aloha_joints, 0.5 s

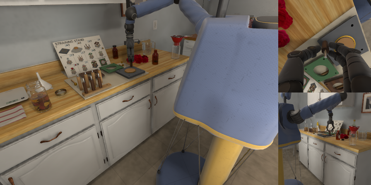R joints 126 38 -123 113 -71 22 32, 713 -228 1016, 0 0 -100, -61 79 0, 22, tips 0 -23 176, 15 21 177, -15 22 178. Torso joints 623. Base. Camera -36 776 1426, 48 -71 -52, -84 -54 -2
[2.206, 0.670, -2.149, 1.965, -1.240, 0.382, 0.564, 0.15, 0.000, -0.023, 0.176, 0.015, 0.021, 0.177, -0.015, 0.022, 0.178, 0.623, 0.000, 0.000, 0.000]

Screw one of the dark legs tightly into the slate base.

[2.254, 0.640, -2.226, 1.970, -1.171, 0.402, -0.396, 0.16, 0.000, -0.024, 0.177, 0.015, 0.022, 0.178, -0.015, 0.023, 0.178, 0.623, 0.000, 0.000, 0.000]
